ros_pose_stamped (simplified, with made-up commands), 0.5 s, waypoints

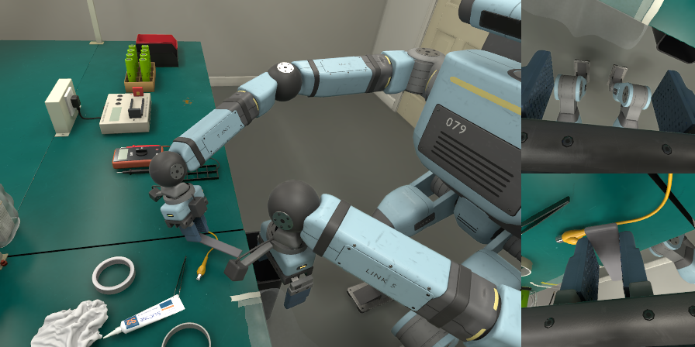R 779 -169 65, -22 31 -93, -76 -65 -4, 23. L 691 65 161, 0 0 -100, 0 -100 0, 94. Camera 909 344 670, -38 -68 -63, -90 44 7
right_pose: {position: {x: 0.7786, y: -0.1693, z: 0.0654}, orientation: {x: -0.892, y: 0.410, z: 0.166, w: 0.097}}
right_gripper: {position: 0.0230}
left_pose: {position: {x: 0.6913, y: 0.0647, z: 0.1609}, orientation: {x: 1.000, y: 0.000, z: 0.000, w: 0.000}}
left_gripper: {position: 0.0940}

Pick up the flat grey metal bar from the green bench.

right_pose: {position: {x: 0.7791, y: -0.1412, z: 0.0581}, orientation: {x: -0.905, y: 0.381, z: 0.167, w: 0.093}}
right_gripper: {position: 0.0000}
